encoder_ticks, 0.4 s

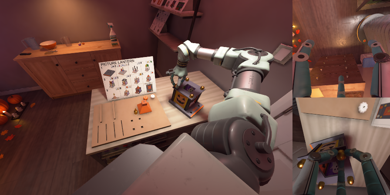R joints 116 83 -123 89 -118 100 -158, 386 -585 182, 0 0 -100, 67 -74 0, 20, tips 0 -19 146, 15 9 146, -16 9 146. L joints 49 96 -37 116 -124 122 -109, 308 502 277, 0 0 -100, 0 -100 0, 142, tips 0 82 147, 71 -41 147, -71 -41 147. Torso joints 412. Base. Head -40 46. Camera 85 -52 649, 53 -45 -72, -65 -76 0
3373,2997,643,3063,706,3185,251,20,0,-19,146,15,9,146,-16,9,146,2605,3138,1623,3371,642,3441,804,142,0,82,147,71,-41,147,-71,-41,147,412,0,0,2048,1591,2569

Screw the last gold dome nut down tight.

3319,3000,707,3061,696,3198,916,5,0,-9,142,2,1,139,-3,2,139,2605,3138,1623,3371,642,3441,804,142,0,82,147,71,-41,147,-71,-41,147,412,0,0,2048,1591,2569
